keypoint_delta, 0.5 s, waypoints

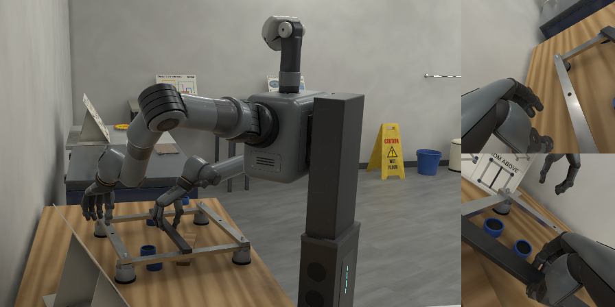R -194 633 1675, -1 100 -8, -90 -4 -42, 24, tips 17 27 123, 25 68 124, 6 68 124, -14 67 121. L -375 547 1498, 0 100 0, 66 0 -75, 44, tips 17 -17 124, 26 -77 125, 6 -77 125, -15 -77 121. Base. Camera 712, 1 22 98, 100 -3 0

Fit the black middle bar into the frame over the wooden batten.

R500500500507500503495500498t500496500i500503500m500504500r500504500 L500499499496500505503500499t500500500i500501500m500499500r500500500 B500500500
